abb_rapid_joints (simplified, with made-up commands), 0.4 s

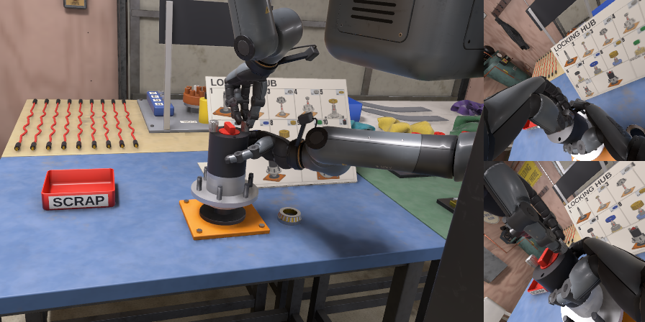R joints -21 1 -31 100 26 -4 46, 479 17 164, 41 88 -26, 91 -42 0, 77, tips 17 1 124, 28 94 125, 6 95 125, -17 94 121. L joints 120 19 -142 120 33 -44 157, 472 -17 236, 0 -1 -100, -100 4 0, 11, tips 16 -32 123, 25 -60 124, 6 -58 124, -14 -43 57. Torso joints 910. Base. Camera -294 539 505, 76 -55 -36, -56 -83 8
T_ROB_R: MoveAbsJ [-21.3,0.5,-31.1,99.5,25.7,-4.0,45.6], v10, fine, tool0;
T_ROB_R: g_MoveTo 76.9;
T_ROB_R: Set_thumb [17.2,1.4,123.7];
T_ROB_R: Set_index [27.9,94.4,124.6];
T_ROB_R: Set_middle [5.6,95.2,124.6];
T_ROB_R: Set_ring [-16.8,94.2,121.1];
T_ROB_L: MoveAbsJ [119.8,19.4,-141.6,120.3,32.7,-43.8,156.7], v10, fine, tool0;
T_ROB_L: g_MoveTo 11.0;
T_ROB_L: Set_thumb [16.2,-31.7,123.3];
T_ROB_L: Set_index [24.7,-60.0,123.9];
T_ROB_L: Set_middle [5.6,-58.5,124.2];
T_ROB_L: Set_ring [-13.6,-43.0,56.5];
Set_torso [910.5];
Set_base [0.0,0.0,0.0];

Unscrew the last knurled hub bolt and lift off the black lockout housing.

T_ROB_R: MoveAbsJ [-21.5,0.6,-31.2,99.4,25.8,-3.6,45.7], v10, fine, tool0;
T_ROB_R: g_MoveTo 62.2;
T_ROB_R: Set_thumb [21.1,42.2,118.7];
T_ROB_R: Set_index [28.9,70.0,124.5];
T_ROB_R: Set_middle [4.6,80.8,124.3];
T_ROB_R: Set_ring [-20.8,88.2,121.1];
T_ROB_L: MoveAbsJ [106.2,18.5,-120.2,111.8,70.9,-74.3,161.0], v300, fine, tool0;
T_ROB_L: g_MoveTo 0.0;
T_ROB_L: Set_thumb [18.1,-46.8,118.3];
T_ROB_L: Set_index [24.7,-56.0,122.9];
T_ROB_L: Set_middle [5.6,-52.0,121.2];
T_ROB_L: Set_ring [-13.4,-42.5,56.1];
Set_torso [911.9];
